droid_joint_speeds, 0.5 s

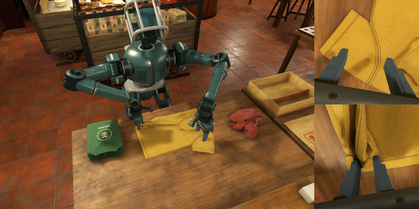R joints 121 41 -127 127 -80 64 -12, 347 -160 817, 0 0 -100, 100 -2 0, 21. L joints 110 22 -117 73 -66 77 -45, 554 132 866, 0 -1 -100, -100 0 0, 60. Torso joints 263. Base. Camera 1102 -277 1691, -70 22 -68, 32 95 -2

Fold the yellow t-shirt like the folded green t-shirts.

[0.10, 0.04, 0.09, 0.00, 0.15, 0.11, -0.06, 0.80, -0.04, -0.05, 0.01, -0.13, 0.01, 0.02, -0.07, 0.46, 0.000, 0.000, 0.000, 0.000]
